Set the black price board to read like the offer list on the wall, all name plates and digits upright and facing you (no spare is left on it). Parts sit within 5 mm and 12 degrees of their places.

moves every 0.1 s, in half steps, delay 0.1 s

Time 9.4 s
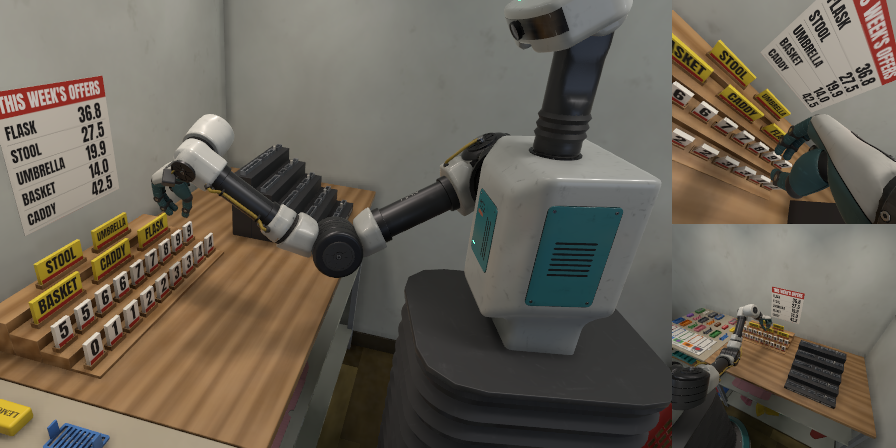C526 R421604455503596527406494533019t515530624i524563625m506564625r490541566l479539560e511601429

B532528539
B527524533
B522518526
B516513518
B509508511
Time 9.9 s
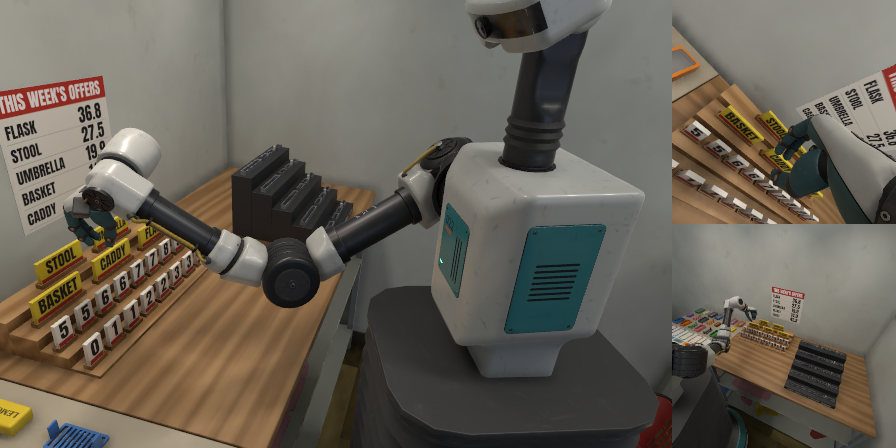C526 R399604421500596527402494521019t515530624i524563625m506564625r490541566l479539560e490602405

hold
hold
hold
hold
hold
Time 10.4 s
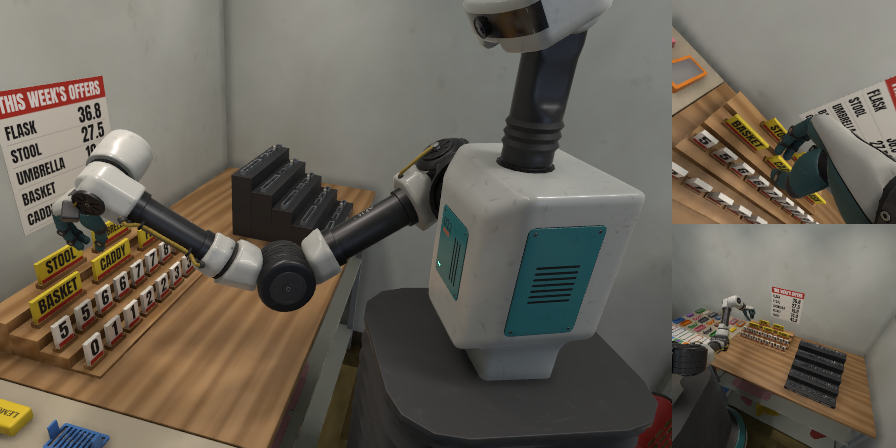C526 R398604419499596527402494520019t515530624i524563625m506564625r490541566l479539560e488601401

hold
hold
hold
hold
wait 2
R502500498
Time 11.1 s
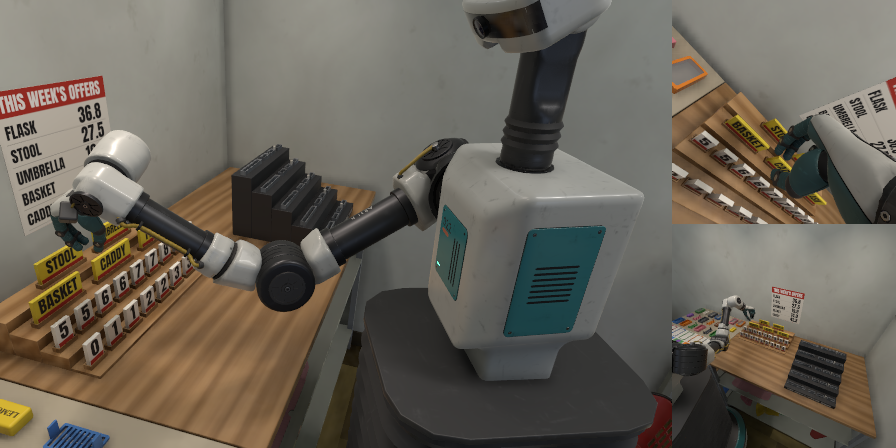C526 R398604418500596527402494519019t515530624i524563625m506564625r490541566l479539560e488601401

R502514498e498516502
R502532498e496536499
R502544498e492550499
R500532498e490546498
R502510498e490526498
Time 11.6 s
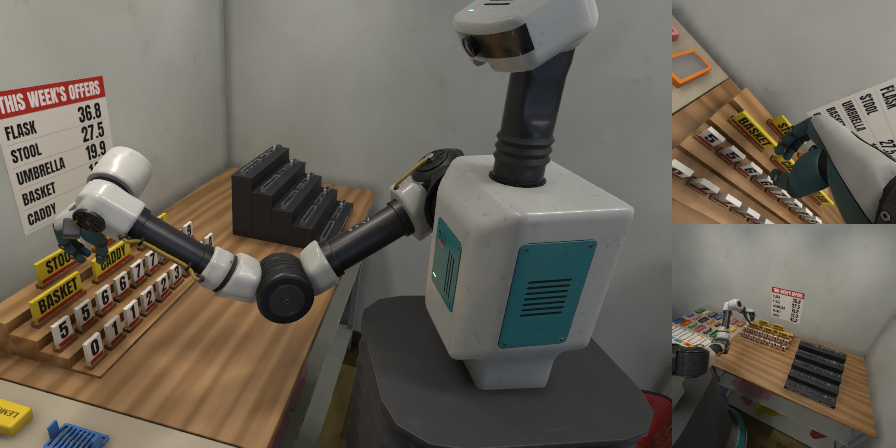C526 R398611418500596527402494520019t515530624i524563625m506564625r490541566l479539560e488607401

hold
hold
hold
hold
hold
